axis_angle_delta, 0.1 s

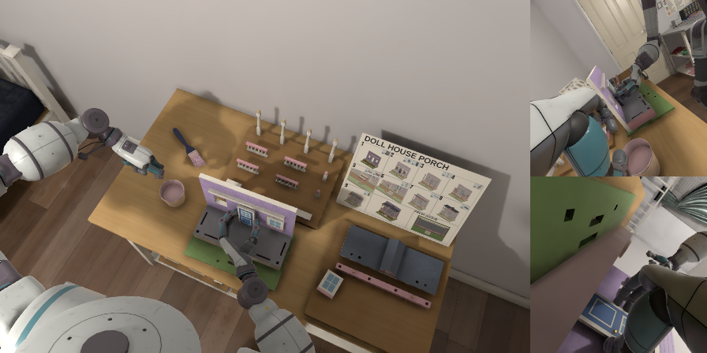R 533 20 121, 100 -4 0, 4 100 -2, 55, tips 22 20 153, 34 96 155, 8 95 155. L 564 361 174, -1 -26 -97, 5 96 -26, 19, tips 24 -30 133, 26 -86 135, 9 -54 93. Base. Camera 79 -208 1441, 42 15 -89, 32 -95 0

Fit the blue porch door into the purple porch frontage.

right position: 0.3 -0.1 -0.1; rotation: -0.26 -0.81 0.52 1.1; gripper: 4.1; thumb: 0.0 1.2 -0.1; index: -0.1 -0.7 -0.1; middle: 0.1 -0.6 -0.1
left position: 0.0 0.0 0.0; gripper: 2.0; thumb: 0.0 0.0 0.0; index: 0.0 0.0 0.0; middle: 0.0 0.0 0.0
base: 0.0 0.0 0.0
